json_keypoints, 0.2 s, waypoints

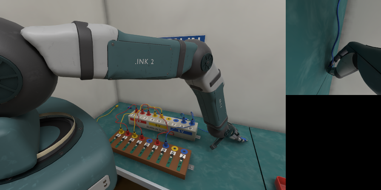R 771 -174 13, 46 -66 -60, 82 57 1, 1, tips 15 36 124, 16 59 124, 6 44 70. Base. Camera 62 -236 508, 64 66 -39, 70 -71 -6
{"arm": {"points": [715.6, -95.3, 85.3, 762.1, -179.9, 13.3, 779.3, -168.0, 13.5], "thumb": [15.0, 35.7, 123.7], "index": [15.8, 59.3, 124.3], "middle": [6.1, 43.8, 69.6]}, "base": [0.0, 0.0, 0.000]}

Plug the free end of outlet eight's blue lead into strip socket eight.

{"arm": {"points": [725.5, -100.6, 106.8, 763.1, -179.2, 23.6, 780.2, -168.8, 24.0], "thumb": [15.0, 37.7, 122.6], "index": [15.8, 58.3, 124.3], "middle": [6.1, 43.8, 66.6]}}
